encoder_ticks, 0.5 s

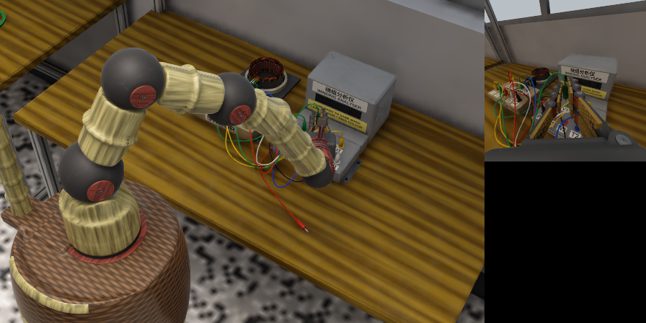R joints 31 29 82 38 111 63 29, 742 -159 198, 86 45 -23, 46 -89 0, 10. Torso joints 395. Base. Camera -552 -735 1511, 57 37 -73, 55 -84 1
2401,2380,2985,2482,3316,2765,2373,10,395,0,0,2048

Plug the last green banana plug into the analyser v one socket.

2311,2657,2918,2311,3588,2835,2261,0,395,0,0,2048
